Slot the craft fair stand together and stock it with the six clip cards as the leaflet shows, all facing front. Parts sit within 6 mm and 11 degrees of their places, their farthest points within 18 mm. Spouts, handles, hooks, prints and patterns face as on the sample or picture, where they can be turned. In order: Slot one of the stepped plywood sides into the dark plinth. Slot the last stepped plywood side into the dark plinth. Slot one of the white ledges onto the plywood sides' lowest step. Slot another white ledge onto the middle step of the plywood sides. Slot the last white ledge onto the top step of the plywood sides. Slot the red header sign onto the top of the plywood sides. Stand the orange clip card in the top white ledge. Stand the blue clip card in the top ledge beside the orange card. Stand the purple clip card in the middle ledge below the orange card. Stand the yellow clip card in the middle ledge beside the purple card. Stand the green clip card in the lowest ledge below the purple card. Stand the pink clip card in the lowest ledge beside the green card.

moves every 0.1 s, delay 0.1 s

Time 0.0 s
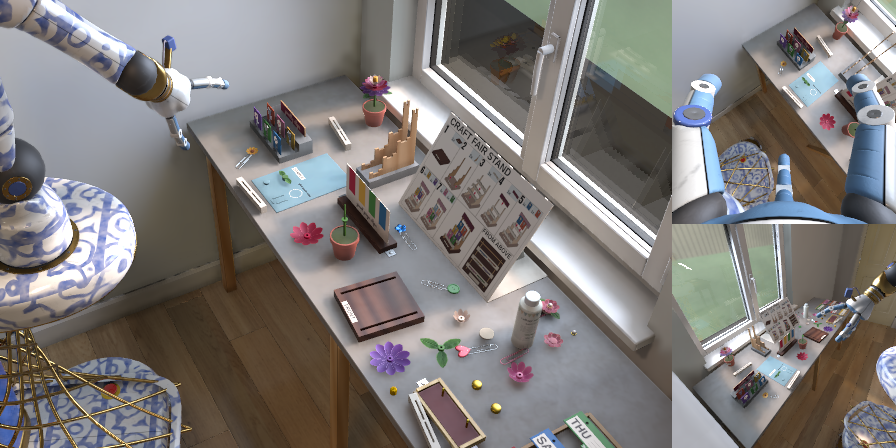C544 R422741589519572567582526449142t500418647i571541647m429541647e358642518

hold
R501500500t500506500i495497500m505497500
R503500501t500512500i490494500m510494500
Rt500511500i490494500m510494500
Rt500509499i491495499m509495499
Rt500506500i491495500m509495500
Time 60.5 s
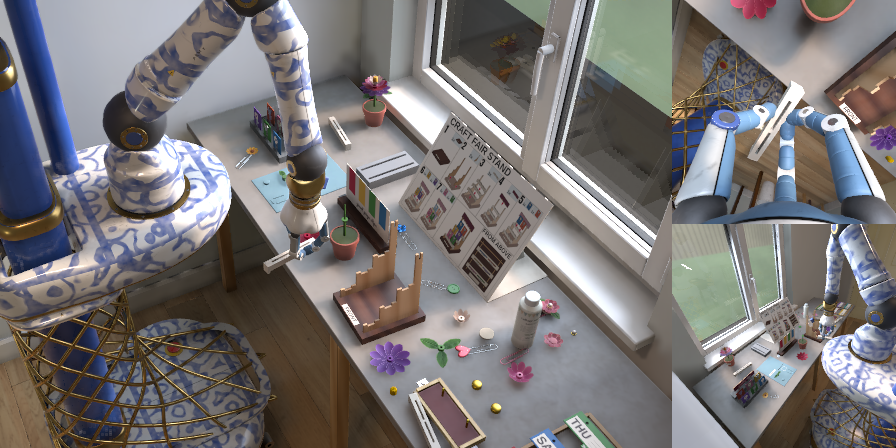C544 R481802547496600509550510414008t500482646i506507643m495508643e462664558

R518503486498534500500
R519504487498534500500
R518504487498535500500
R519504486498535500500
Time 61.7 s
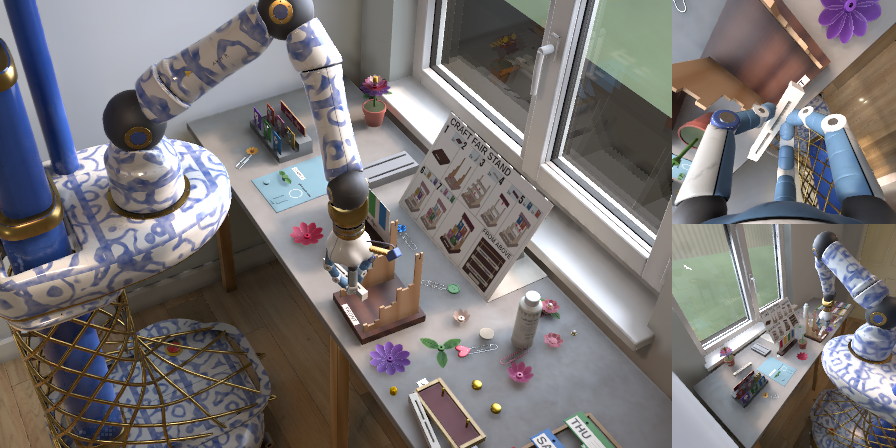C544 R505809530504600502418504443008t500482646i506507643m495508643e474681568

R504519498499507499500
R500512500500502499500
hold
hold
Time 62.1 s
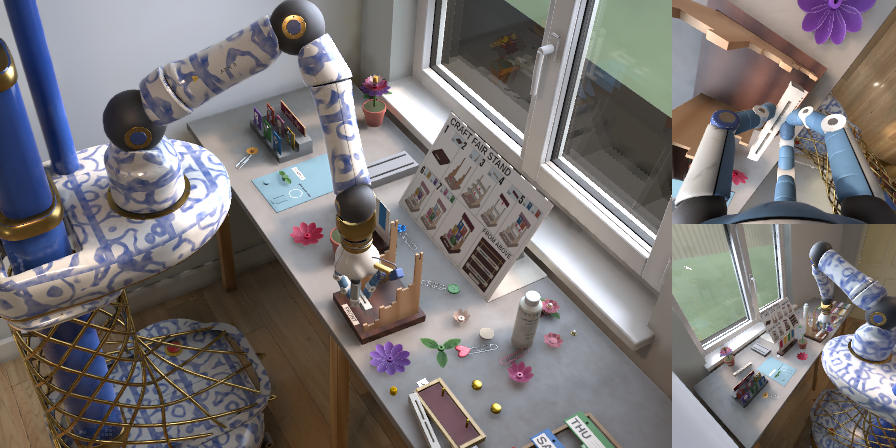C544 R508816529505600500410504457008t500482646i506507643m495508643e478687568

hold
R500500500
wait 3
R500501498499500499500
R500503497499500498500e501501499
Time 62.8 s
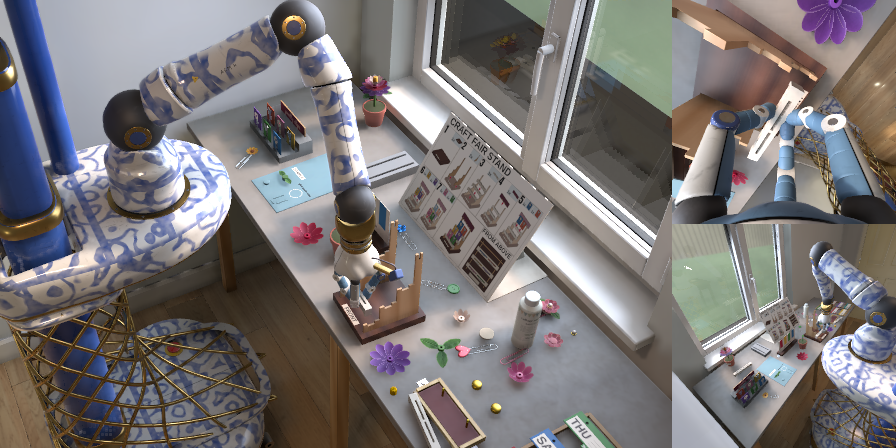C544 R507816529505600500410504457008t500482646i506507643m495508643e478687568

R500504498
R500505499500500499500
R500505499
R500504500
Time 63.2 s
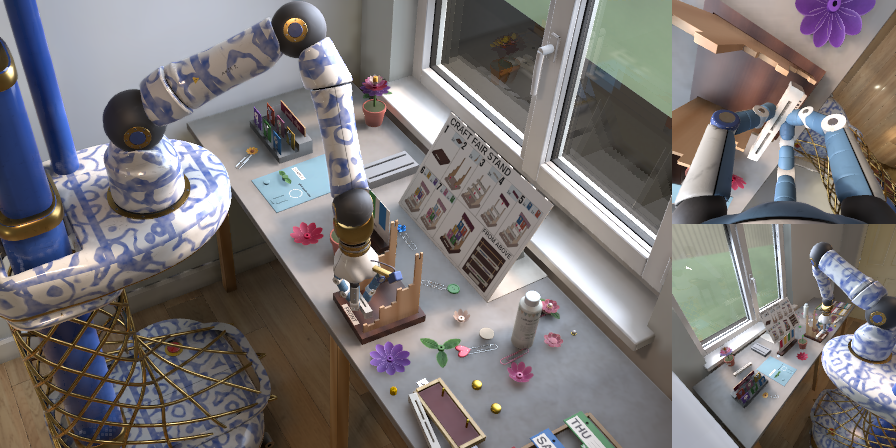C544 R508817528507600499410506457008t500482646i506507643m495508643e479688567

R500504500
R499505500
R499505500
R500505500
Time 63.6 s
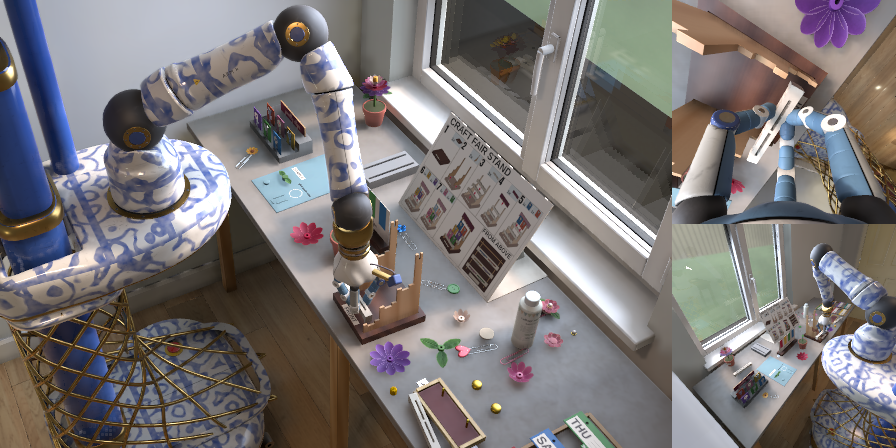C544 R507820528507600499410506457008t500482646i506507643m495507643e480690566

R500505500
R500505500
hold
hold
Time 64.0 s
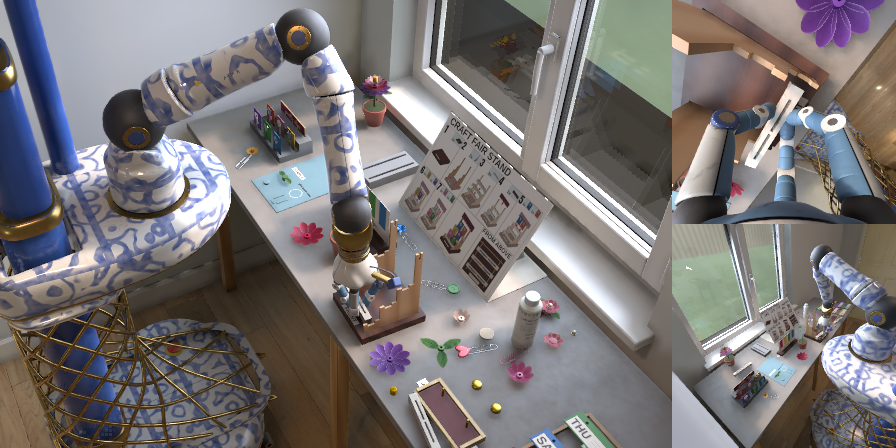C544 R507821528507600499410506457008t500482646i506507643m495507643e480691566

hold
R500504500
R500505500
R500506500
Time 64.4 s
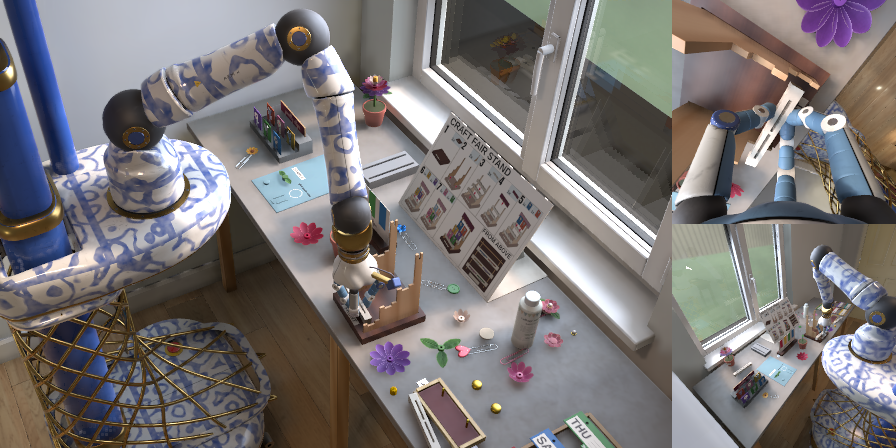C544 R507821528507600499410506457008t500482646i506507643m495507643e481691566

hold
R500504500
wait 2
R500502500t500512495i491493494m509492494
R500500500t500501500i499500500m501500500
Rt500499500i501500500m499500500
Rt500499500i501501500m499500500
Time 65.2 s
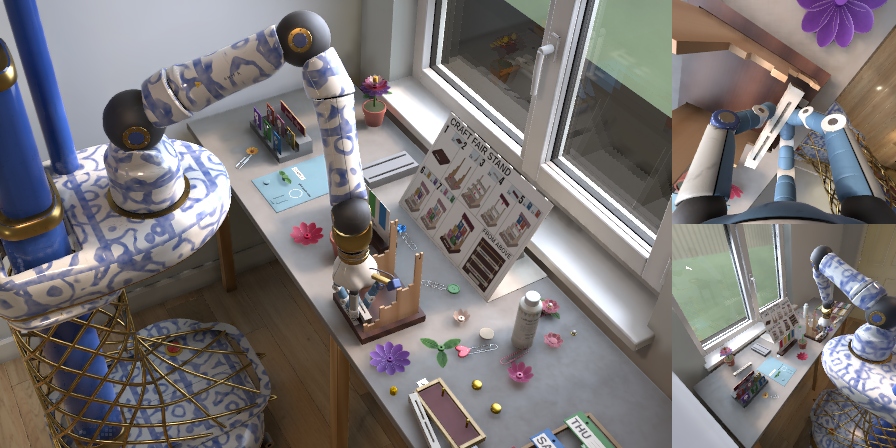C544 R507822528507600499410506457010t500481647i506508643m495508643e481691565

Rt500498499i501500499m499500499
Rt500498499i502501499m498501499
Rt500493499i509503501m490504501
Rt500494500i511503503m487504503
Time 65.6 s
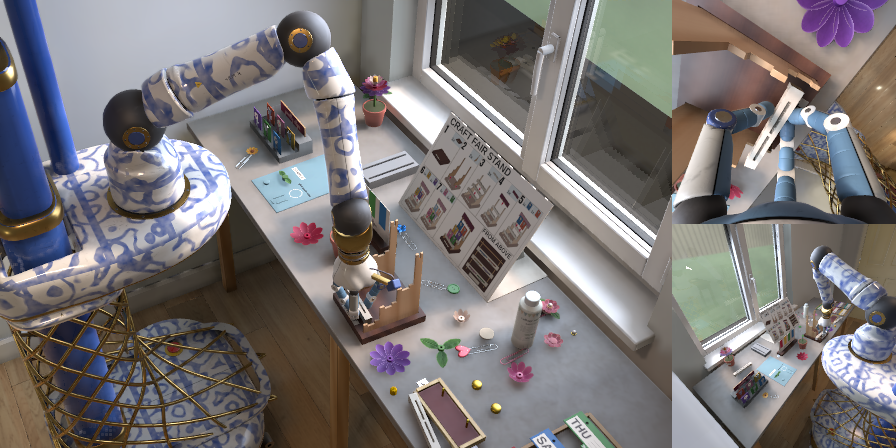C544 R507822528507600499410506457015t500478646i508509643m493509643e481691565

Rt500498500i510503503m489503503
Rt500504500i501498502m499497502
Ri499498501m501497501
Rt500504500i497498500m503497500
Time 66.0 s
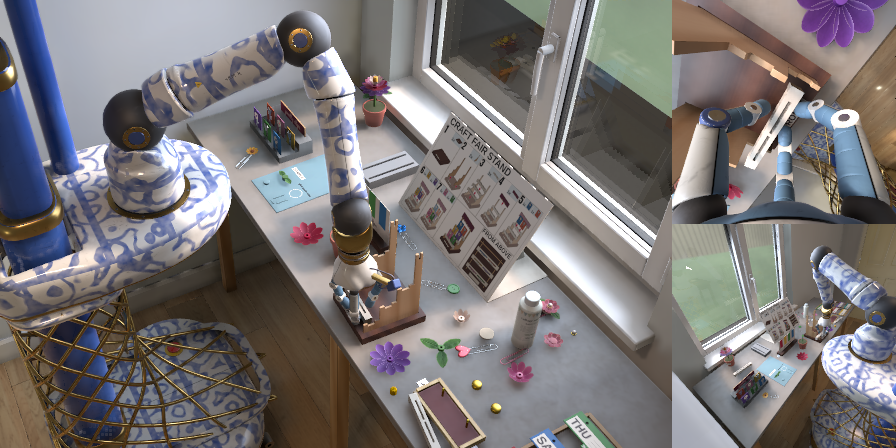C544 R507822528507600499410506457028t500476646i518511646m482511646e481691565

Rt500504500i496498500m504497500
Rt500504500i496498500m504498500
Rt500504500i497498500m504498500
Rt500499500i496497500m505497500
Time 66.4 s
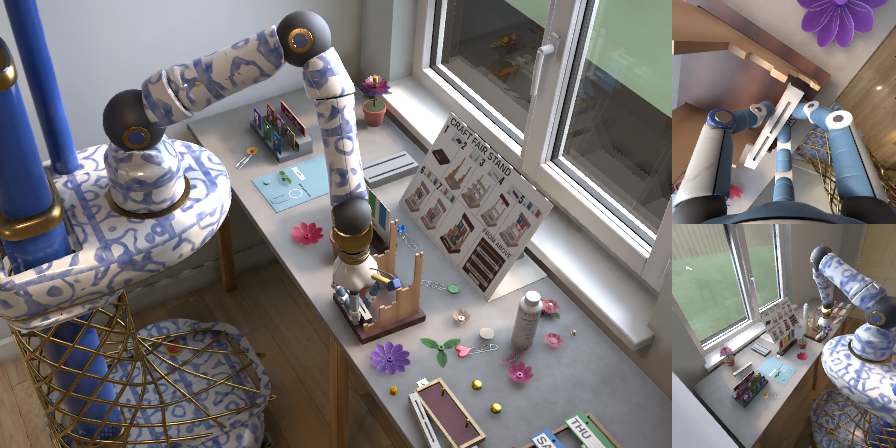C544 R507822528507600499410506457021t500479646i515509646m485509647e481691565

Ri501500500
Rm505496500
Rm505496499
Rm506495499
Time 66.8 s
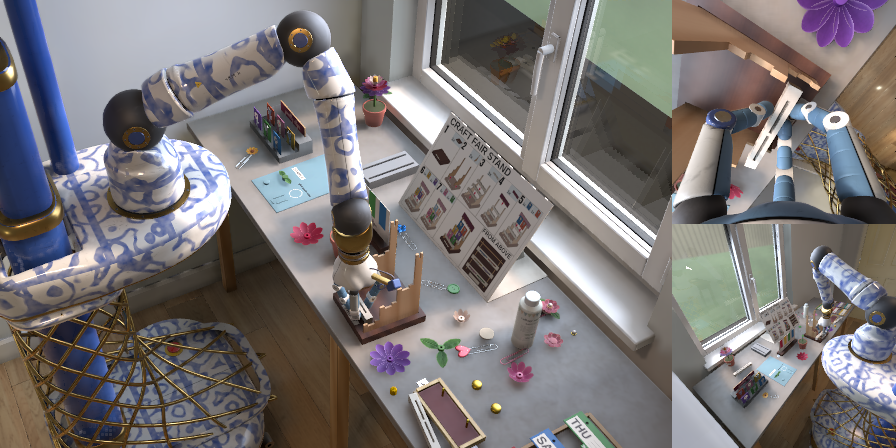C544 R507822528507600499410506457018t500478647i514508646m489507648e481691565

Rm506495499
Rt500506498i493496497m507494495
Rt500512495i486491492m513490489
Rt500518492i481489488m518487485
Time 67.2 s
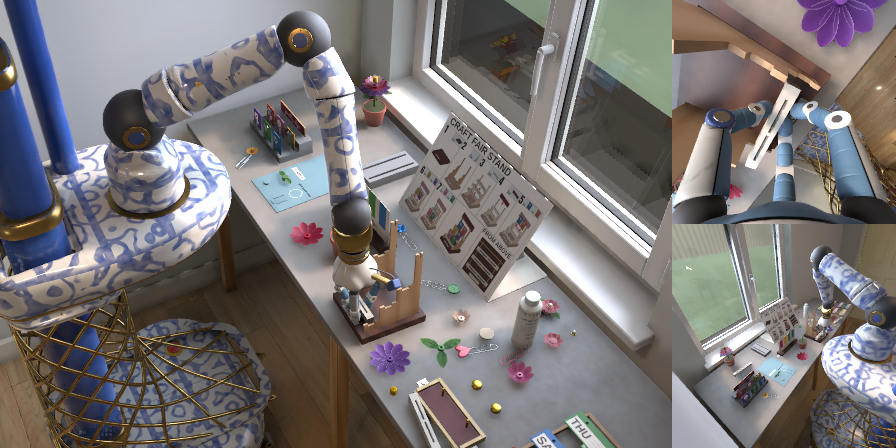C544 R507822528507600499410506457015t500477647i513508646m495505647e481691565

Ri485491490m515488487
Rm515488488
hold
hold
R500498500497500499500
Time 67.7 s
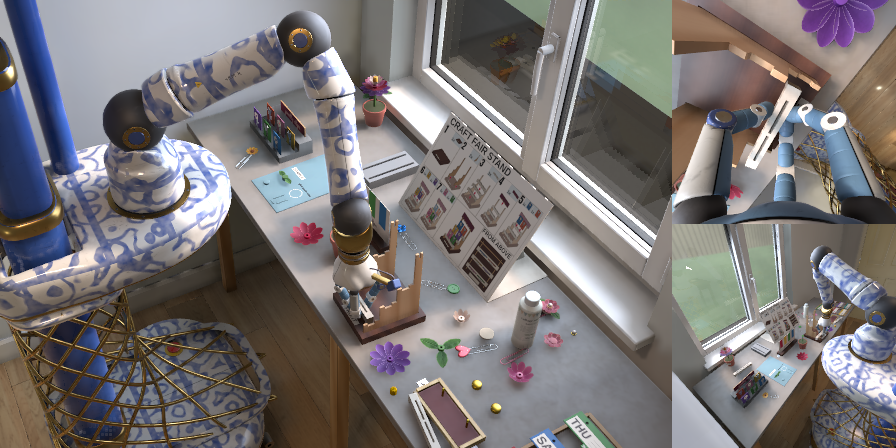C544 R507822528507600499410506457008t500479646i509505643m498505645e481691565

R500497500495500498500
R500497500494500497500
R500496500494500497500
R501496500493500497500
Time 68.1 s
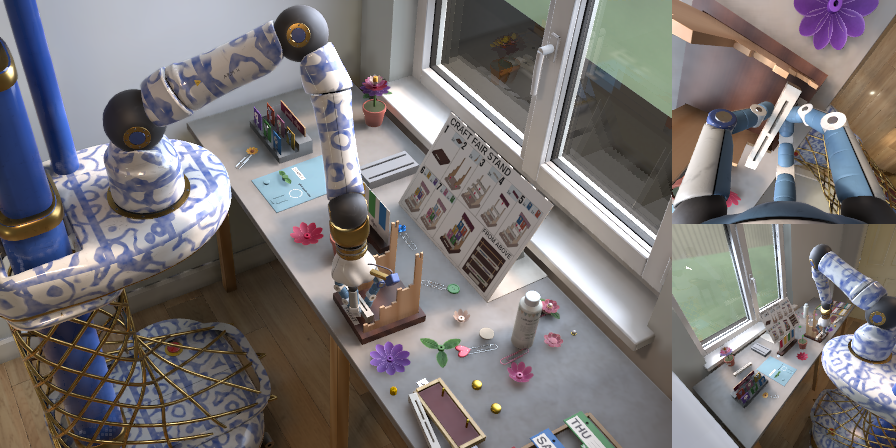C544 R508821528510599492410506457008t500479646i509505643m498505645e480690567

R500496499493500497500
R500496499493500497500
R500497500494500497500
R500498501496500498500
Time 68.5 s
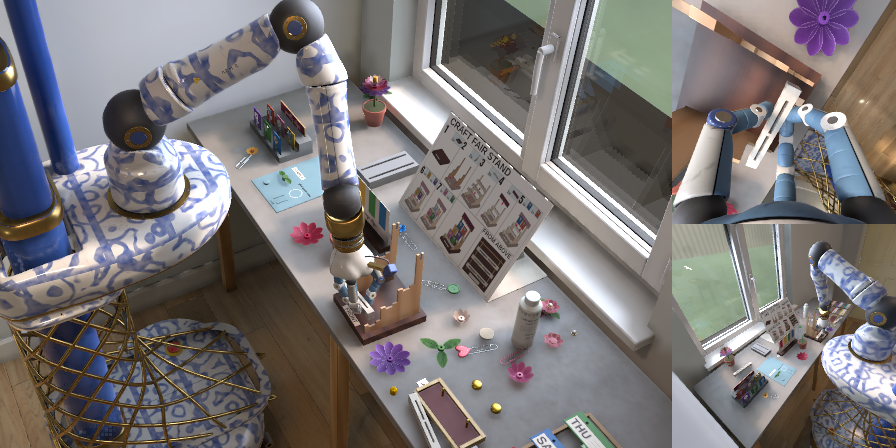C544 R508819527515597482410506456008t500479646i509505643m498505645e478687570

R499498500497500499500
hold
hold
hold
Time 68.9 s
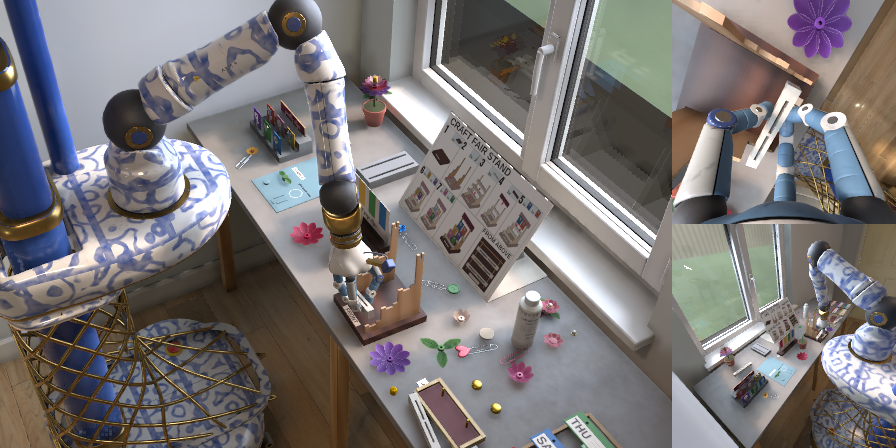C544 R508819527516596479410506456008t500479646i509505643m498505645e477686572

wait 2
R499500500500502500500
R499500500500503500500
R499500500500503500500m514488489
hold
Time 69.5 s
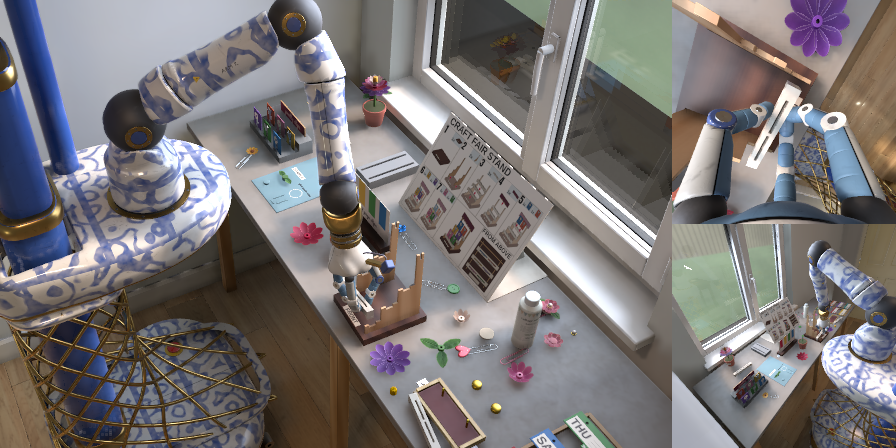C544 R507819527516596478409506459008t500479646i509505643m498505645e477686571

hold
Rt500512495i489494494m510491492
Rt500504498i496498498m504497497
Rt500499500i501500500m499500500
Rt500499500i501500500m499500500
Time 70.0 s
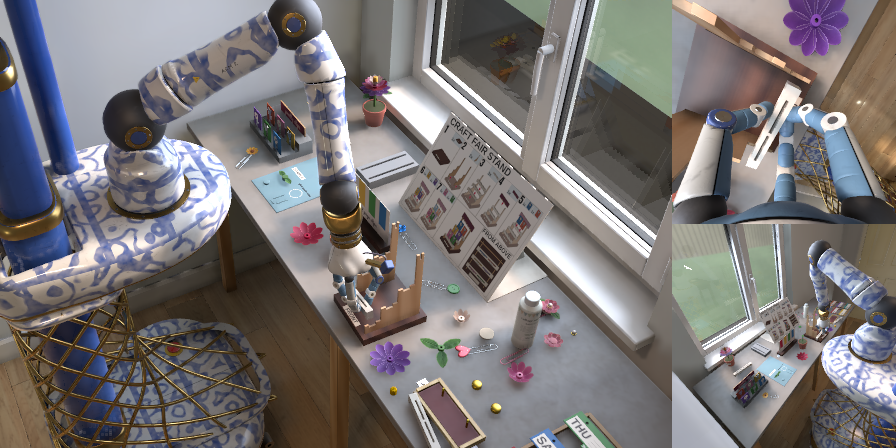C544 R507819527516596478409506460010t500478646i509506644m497506645e477686571

Rt500499500i501500500m499500500
Rt500498500i502501500m498501500
Rt500495500i506503500m493503500
Rt500492499i509505501m483507500
